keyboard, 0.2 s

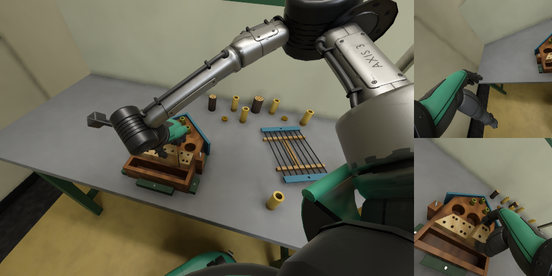R -97 386 306, -1 100 6, 27 -6 96, 39, tips 15 21 124, 23 76 125, 6 76 125, -10 42 56, -22 42 51. L -464 108 90, 0 100 0, 32 0 -95, 96, tips 15 12 123, 21 -106 124, 4 -106 125, -13 -107 122, -28 -104 102. Base. Head -28 43. Camera 504, 3 74 67, 100 -5 0

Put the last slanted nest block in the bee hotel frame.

R> d1 f18 w4 k2 j1 x14
